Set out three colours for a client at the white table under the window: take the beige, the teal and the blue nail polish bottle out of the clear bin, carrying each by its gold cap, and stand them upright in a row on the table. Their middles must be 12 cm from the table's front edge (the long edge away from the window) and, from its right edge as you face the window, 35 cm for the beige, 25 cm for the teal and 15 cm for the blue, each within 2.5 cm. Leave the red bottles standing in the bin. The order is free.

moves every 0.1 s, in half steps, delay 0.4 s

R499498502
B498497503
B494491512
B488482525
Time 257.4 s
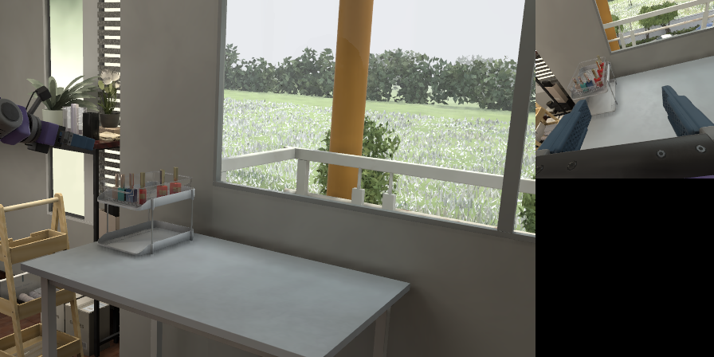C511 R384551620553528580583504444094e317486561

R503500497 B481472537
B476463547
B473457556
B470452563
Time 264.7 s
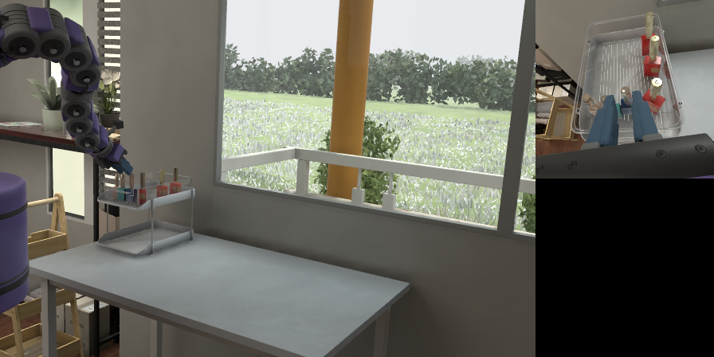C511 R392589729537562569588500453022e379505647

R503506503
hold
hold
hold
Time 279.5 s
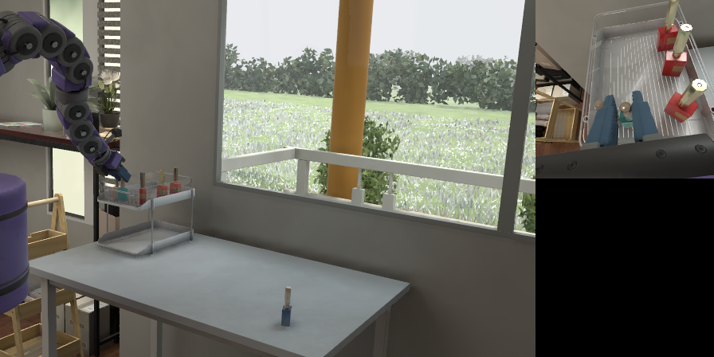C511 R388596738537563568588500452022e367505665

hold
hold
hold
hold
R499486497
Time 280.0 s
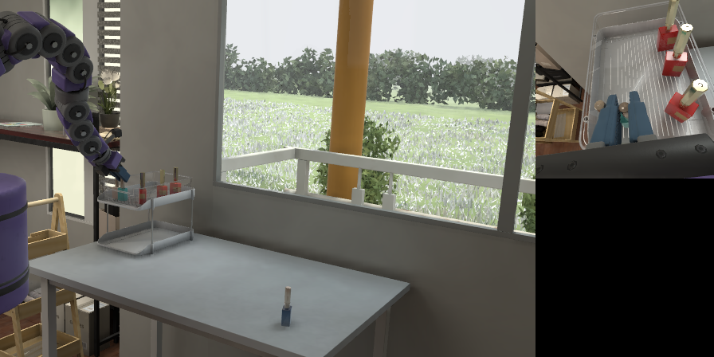C511 R388596738537563568588500452013e367505665

R499470497
R497446497
R497422497e480434491
R501406494500502500500e472420490
R508402486500506500500e466416483
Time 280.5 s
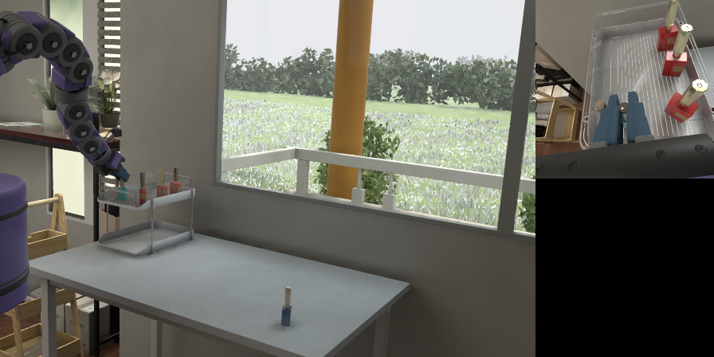C511 R388595738537563568588500452012e367504664

R525410467500512500500
R547434442500514500500
R562462426500516500500
R570486417500518500500
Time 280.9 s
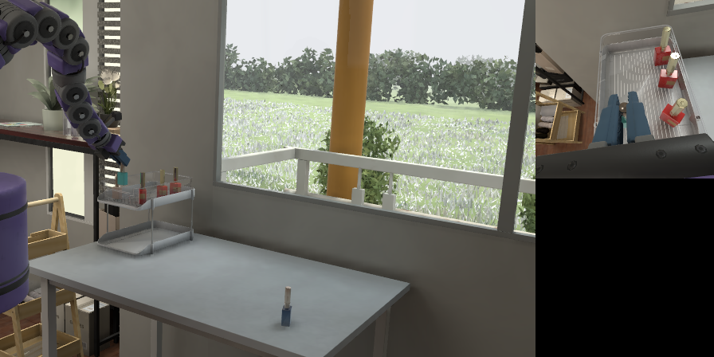C511 R388580738537563568588500452012e364491662

R571502415498518499500e544496452
R571506415500520500500e542502457
R569512414500522500500
R567520413497522501500
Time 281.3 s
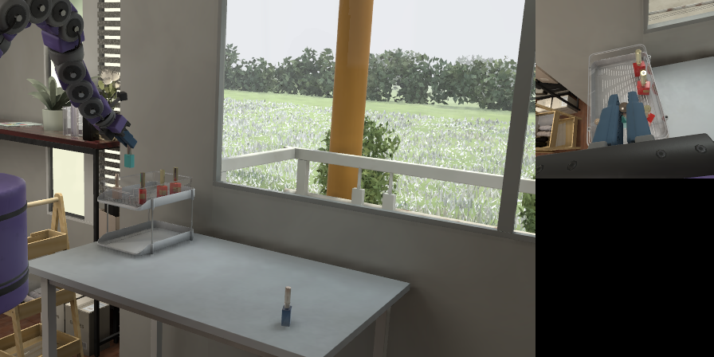C511 R397566727544562565583500444012e365478652

R569524414497522501500
R568526416500524500500e545524460
R566530415500524500500e543528464
R566532415500526500500e543530464
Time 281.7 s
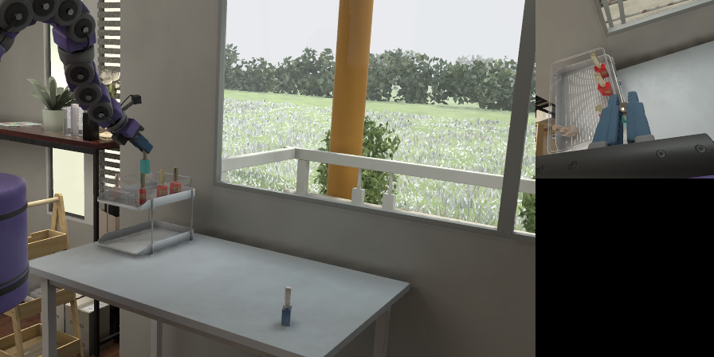C511 R413568709553562558574500432012e376479640

R565532414500526500500e543532464
R564534416500526500500e543534464
R564536416500526500500e543536466
R561538417498524499500e540538467
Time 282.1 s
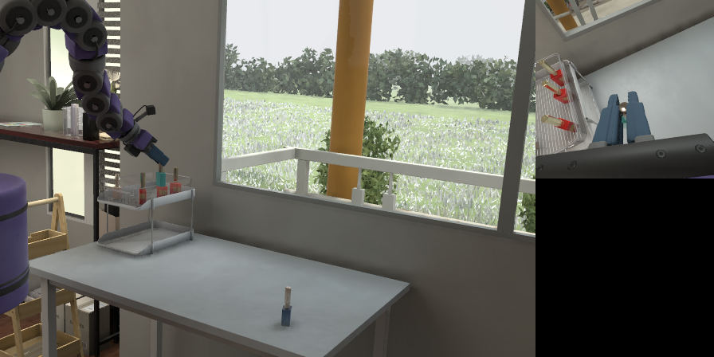C511 R427574694560563549563500422012e387484630

R561536417500524500500e540538467
R561534417500526500500
R562534415500526500500
R565536414500524500500
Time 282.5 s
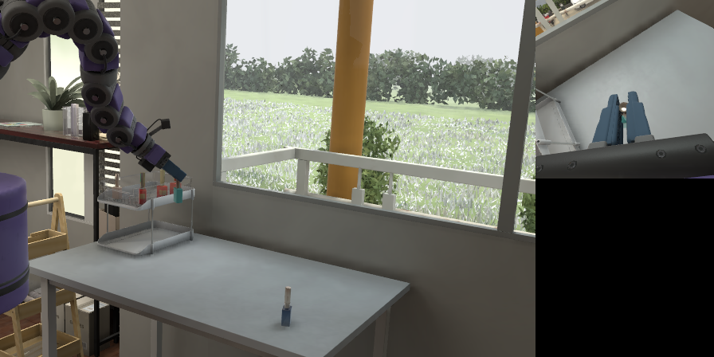C511 R442581676569563537547501412012e396491622

R565534414500524500500
R564534416498524499500
R559536418498522499500
R561536417501522498500
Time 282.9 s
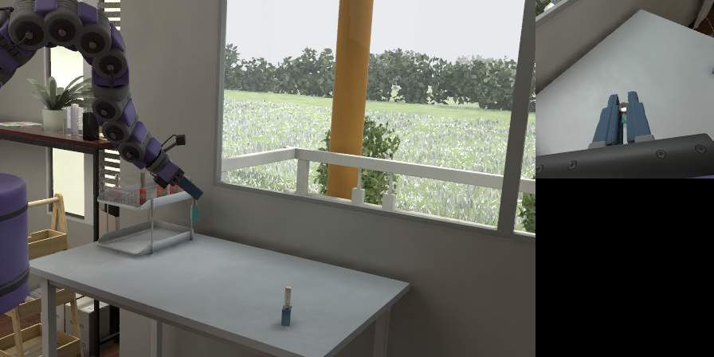C511 R458591656574563522528501404012e405499614

R561536417501522498500
R558540420500518500500e533536494
R556548424500518500500
R552554429500516500500
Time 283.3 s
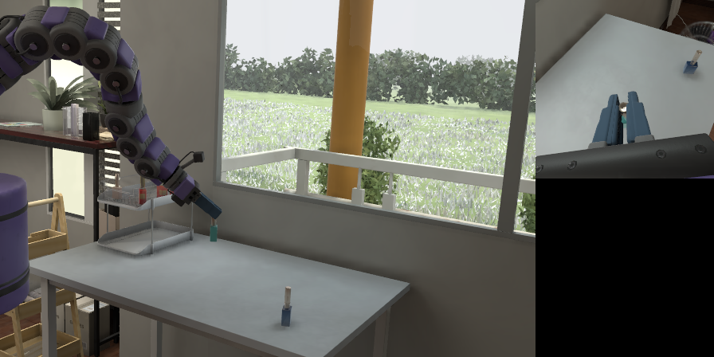C511 R473600638577563509511500401012e412508606

R548558433498516499500
R539568443500512500500
R529568458501510498500
R515562476
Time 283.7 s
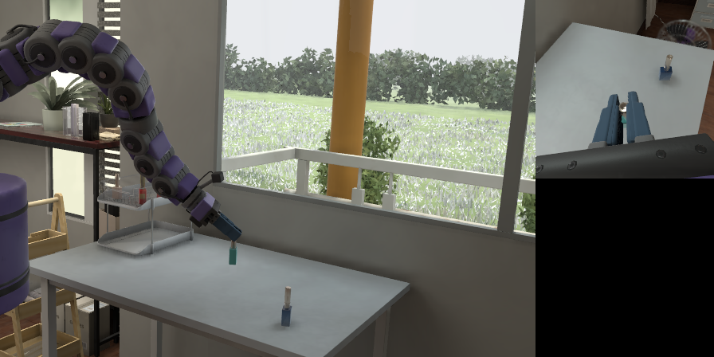C511 R485608623578563499498500400012e419517603

R502550490
R499536497500502500500e509538525
R496522500
R496508498
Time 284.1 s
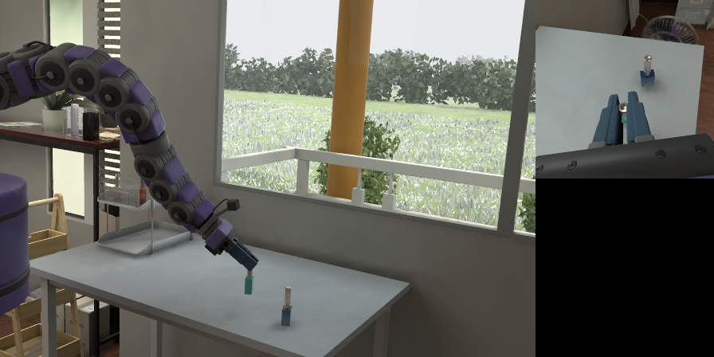C511 R496623610577563491487500401012e422531605

hold
hold
hold
R498500499
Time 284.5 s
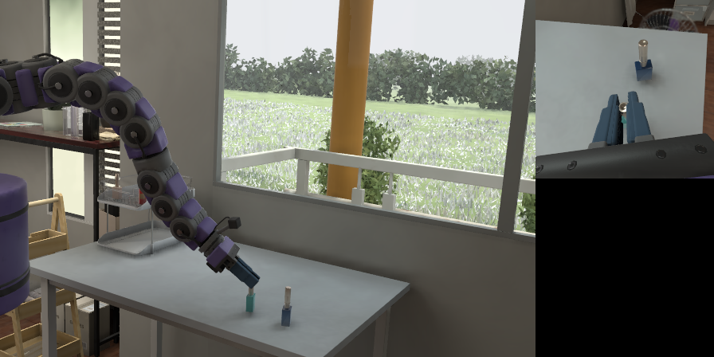C511 R497634608577563489485501401012e423540609

R498504499
R498506499
R496506498
R497506497
R499508497
